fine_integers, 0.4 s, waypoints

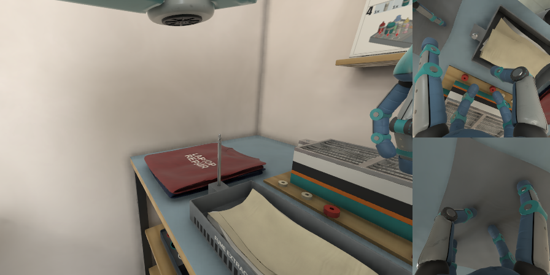R 302 -185 12, 1 -1 -100, 68 -74 1, 29, tips 0 -18 122, 73 0 123, 0 25 123, -73 0 123. L 428 -5 202, -1 0 -100, -80 60 1, 29, tips 0 28 123, 82 0 119, 0 -15 123, -36 0 123. Base. Head 39 15. Camera 150 59 271, 75 61 -26, 63 -78 0
30155,-18535,1242,29194,11379,77,2940,0,-1808,12240,7321,0,12316,0,2472,12283,-7291,0,12307,42759,-512,20183,14002,-28036,-49,2907,0,2777,12319,8193,0,11938,0,-1470,12299,-3644,0,12323,0,0,0,6791,2612

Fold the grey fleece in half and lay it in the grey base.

28768,-15542,1042,29181,11511,54,2900,0,-2027,12296,7347,0,12303,0,2305,12272,-7191,0,12355,42820,-419,20189,14011,-28056,-36,2940,0,2782,12315,8177,0,11948,0,-1470,12247,-3684,0,12340,1,0,-4,6791,2612
